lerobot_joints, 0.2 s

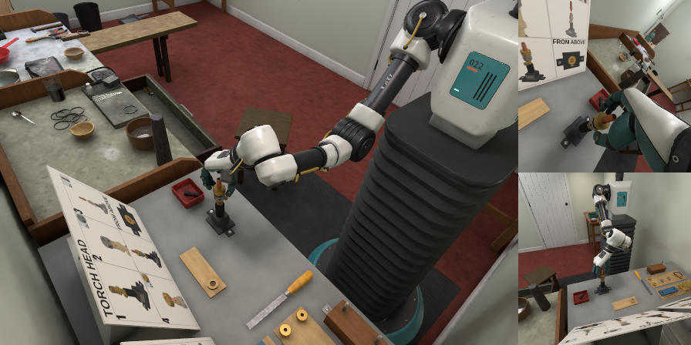R joints 35 -3 72 -37 -93 65, 563 -302 156, -1 1 -100, 34 -94 -1, 40, tips 15 19 124, 24 74 125, 6 75 125, -9 41 60, -22 41 54. Torso joints 435. Base. Camera 887 204 828, -47 -52 -71, -78 63 6
{"j1.pos": 35.2, "j2.pos": -2.9, "j3.pos": 72.1, "j4.pos": -37.0, "j5.pos": -93.2, "j6.pos": 64.8, "grip.pos": 42, "thumb_x.pos": 14.9, "thumb_y.pos": 19.4, "thumb_z.pos": 124.0, "index_x.pos": 23.7, "index_y.pos": 74.5, "index_z.pos": 125.3, "middle_x.pos": 6.3, "middle_y.pos": 74.7, "middle_z.pos": 125.4, "ring_x.pos": -9.4, "ring_y.pos": 40.7, "ring_z.pos": 59.7, "little_x.pos": -22.1, "little_y.pos": 41.0, "little_z.pos": 53.7, "t1.pos": 434.9, "forward.pos": 0.0, "left.pos": 0.0, "turn_left.pos": 0.0}

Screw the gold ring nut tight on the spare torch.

{"j1.pos": 29.2, "j2.pos": 0.6, "j3.pos": 84.4, "j4.pos": -23.9, "j5.pos": -85.7, "j6.pos": 39.3, "grip.pos": 43, "thumb_x.pos": 15.0, "thumb_y.pos": 19.2, "thumb_z.pos": 124.0, "index_x.pos": 23.7, "index_y.pos": 75.3, "index_z.pos": 125.3, "middle_x.pos": 6.3, "middle_y.pos": 75.1, "middle_z.pos": 125.4, "ring_x.pos": -9.5, "ring_y.pos": 40.6, "ring_z.pos": 63.4, "little_x.pos": -21.1, "little_y.pos": 39.0, "little_z.pos": 58.4, "t1.pos": 435.0, "forward.pos": -0.1, "left.pos": 0.1, "turn_left.pos": 0.0}
